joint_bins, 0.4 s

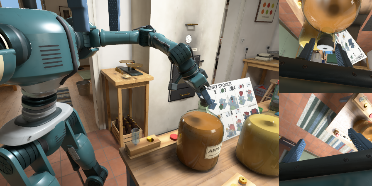R joints 122 46 -81 103 -58 115 -114, 366 -199 550, 0 0 -100, 0 100 0, 110. L joints 92 26 -100 87 57 -80 89, 611 146 294, 53 24 -81, -39 92 1, 52. Torso joints 463. Base. Camera 501 -472 543, -22 90 -37, 97 24 1

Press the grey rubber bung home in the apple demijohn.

128 128 128 128 128 128 128 255 135 127 146 99 180 121 55 29 128 128 128 128
